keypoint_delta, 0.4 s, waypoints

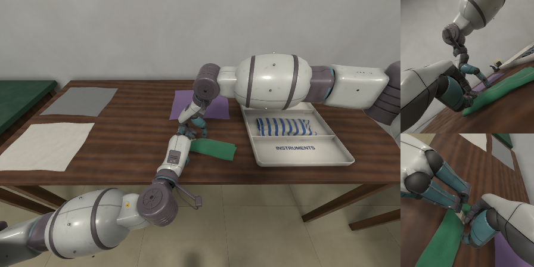R -9 493 430, 34 94 -6, -88 33 34, 30, tips 21 33 153, 30 83 155, 6 83 154. L -56 463 360, 5 65 76, -14 76 -64, 17, tips 21 -39 153, 30 -76 154, 6 -77 155. Base. Head 0 49. Camera 1322, 0 75 66, 100 0 0

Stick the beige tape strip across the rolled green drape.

R500503500504498499496502502t500500500i500508502m500501500 L473495506503511489508506497t500502500i500498500m500498500 B500500500 E500500
